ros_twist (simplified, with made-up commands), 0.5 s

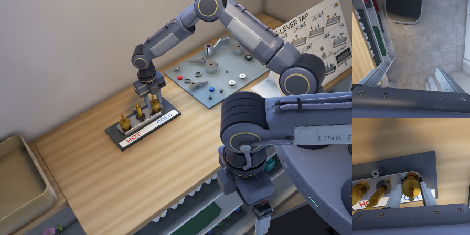R 446 -573 64, 0 0 -100, -98 -18 0, 38. L 427 127 382, 0 0 -100, 0 100 0, 110. Base. Camera 591 428 974, -15 -69 -71, -93 35 -14

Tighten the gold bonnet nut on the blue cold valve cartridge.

right_twist: {linear: {x: 0.001, y: 0.000, z: -0.001}, angular: {x: 0.01, y: 0.00, z: -2.04}}
right_gripper: {position: 0.028}
left_twist: {linear: {x: 0.000, y: 0.000, z: 0.000}, angular: {x: 0.00, y: 0.00, z: 0.00}}
left_gripper: {position: 0.110}
cmd_vel: {linear: {x: 0.000, y: 0.000}, angular: {z: 0.000}}
